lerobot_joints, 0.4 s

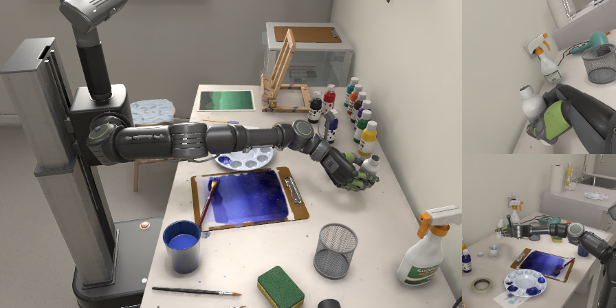R joints 110 30 49 50 56 48 -9, 759 -344 864, 94 1 -34, -7 -97 -21, 37, tips 16 24 113, 25 78 114, 6 75 114, -11 74 111, -28 74 99. Torso joints 547. Camera 260 -998 1488, 14 78 -61, 98 -18 0
{"j1.pos": 110.0, "j2.pos": 30.4, "j3.pos": 48.7, "j4.pos": 49.7, "j5.pos": 55.8, "j6.pos": 48.4, "j7.pos": -9.2, "grip.pos": 44, "thumb_x.pos": 16.0, "thumb_y.pos": 23.5, "thumb_z.pos": 113.1, "index_x.pos": 24.8, "index_y.pos": 77.9, "index_z.pos": 113.9, "middle_x.pos": 6.4, "middle_y.pos": 74.6, "middle_z.pos": 114.3, "ring_x.pos": -11.4, "ring_y.pos": 74.1, "ring_z.pos": 111.4, "little_x.pos": -27.8, "little_y.pos": 73.7, "little_z.pos": 98.8, "t1.pos": 547.3}

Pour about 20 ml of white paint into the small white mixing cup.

{"j1.pos": 112.0, "j2.pos": 24.3, "j3.pos": 57.6, "j4.pos": 48.7, "j5.pos": 69.6, "j6.pos": 59.1, "j7.pos": -6.5, "grip.pos": 26, "thumb_x.pos": 17.7, "thumb_y.pos": 40.3, "thumb_z.pos": 108.9, "index_x.pos": 23.9, "index_y.pos": 71.5, "index_z.pos": 113.8, "middle_x.pos": 6.3, "middle_y.pos": 69.5, "middle_z.pos": 113.3, "ring_x.pos": -11.4, "ring_y.pos": 71.2, "ring_z.pos": 111.4, "little_x.pos": -27.8, "little_y.pos": 73.8, "little_z.pos": 98.8, "t1.pos": 547.3}
